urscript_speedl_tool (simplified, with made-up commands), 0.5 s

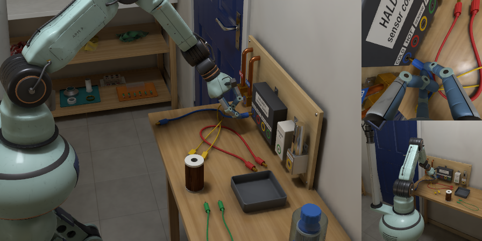R 169 844 1378, 56 80 -19, -83 54 -16, 18, tips 0 25 111, 11 7 149, -7 9 148. Base. Camera 920, -2 53 85, 100 3 0

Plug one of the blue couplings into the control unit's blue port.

speedl(in_tool([0.004, -0.003, -0.001, -0.13, -0.08, -0.17]), a=5)
rq_move(250)
set_thumb([0.000, 0.000, 0.000])
set_index([0.000, 0.000, 0.000])
set_middle([0.000, 0.000, 0.000])
set_base([0.000, 0.000, 0.000])
